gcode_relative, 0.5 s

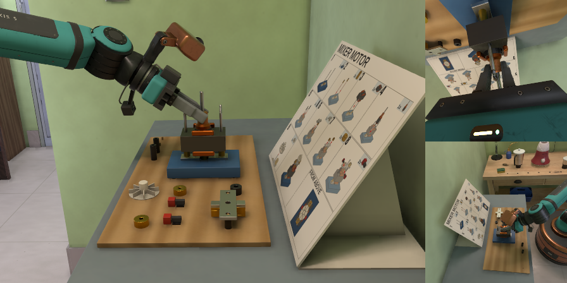R 711 312 133, 81 -7 -58, 9 100 0, 21. Camera 691 -532 379, 5 94 -34, 100 -6 -3

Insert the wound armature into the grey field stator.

G91 G1 X-0.3 Y0.0 Z-8.2 A0.0 B0.0 C0.0 S0.0
